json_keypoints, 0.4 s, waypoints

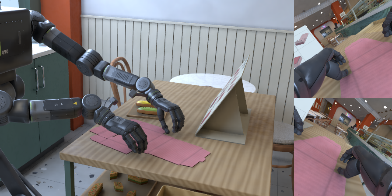R 689 -124 882, 45 6 -89, 88 -19 44, 23, tips 15 28 124, 21 66 125, 4 66 125, -12 67 122, -28 69 109. L 747 74 882, 35 -30 -89, -84 32 -44, 23, tips 15 -28 124, 21 -66 125, 4 -66 125, -12 -67 122, -28 -69 109. Base. Camera 1080 -1173 1443, -31 89 -32, 94 34 4
{"right": {"points": [634.5, -131.1, 989.1, 670.0, -120.0, 872.9, 708.1, -128.3, 891.8], "thumb": [15.2, 28.1, 124.3], "index": [20.9, 66.5, 125.2], "middle": [4.1, 66.5, 125.4], "ring": [-12.4, 66.7, 121.7], "little": [-27.7, 68.8, 109.5]}, "left": {"points": [705.2, 109.9, 989.1, 728.8, 81.2, 873.0, 765.4, 67.4, 891.9], "thumb": [14.9, -28.0, 124.3], "index": [21.0, -66.4, 125.2], "middle": [4.1, -66.4, 125.4], "ring": [-12.4, -66.8, 121.7], "little": [-27.6, -68.8, 109.5]}, "base": [0.0, 0.0, 0.000]}

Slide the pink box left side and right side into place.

{"right": {"points": [625.2, -130.4, 987.0, 659.2, -117.7, 870.5, 699.1, -125.1, 890.0], "thumb": [15.1, 28.0, 124.0], "index": [20.9, 65.1, 125.2], "middle": [4.1, 65.7, 125.4], "ring": [-12.4, 67.6, 121.7], "little": [-27.6, 68.6, 109.5]}, "left": {"points": [688.2, 114.3, 986.8, 710.5, 85.1, 870.4, 748.4, 70.7, 889.9], "thumb": [15.1, -28.0, 124.0], "index": [20.9, -65.0, 125.2], "middle": [4.1, -65.7, 125.4], "ring": [-12.5, -66.7, 121.7], "little": [-27.5, -68.6, 109.5]}, "base": [0.4, 0.1, 0.000]}
